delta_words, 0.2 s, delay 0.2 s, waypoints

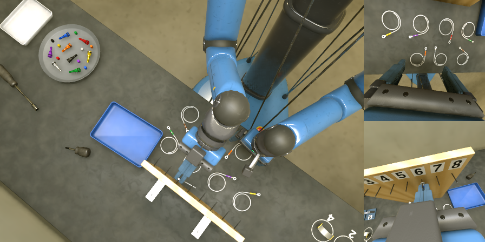R -7 791 14, -47 64 -61, -79 1 61, 3. L 189 989 97, -18 98 0, -71 -13 70, 94. Camera 1132, -1 98 19, 100 1 0

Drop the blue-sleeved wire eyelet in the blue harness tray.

R right 7 up 5 away 10 tipaway 0 close 3 L left 1
